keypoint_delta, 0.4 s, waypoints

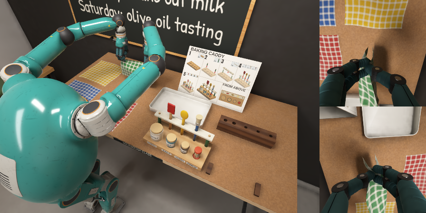R -56 644 981, 0 100 -1, -47 -1 -88, 0, tips 0 -5 141, 12 8 145, -12 8 145. L -231 645 1074, -1 100 -1, 47 1 88, 0, tips 0 -6 141, 12 -15 144, -12 -15 145. Base. Camera 828, 0 71 70, 100 0 0

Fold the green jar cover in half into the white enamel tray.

R500500500t500519488i500483491m500483491 L501500500t500483488i500515494m500519492 B501451500
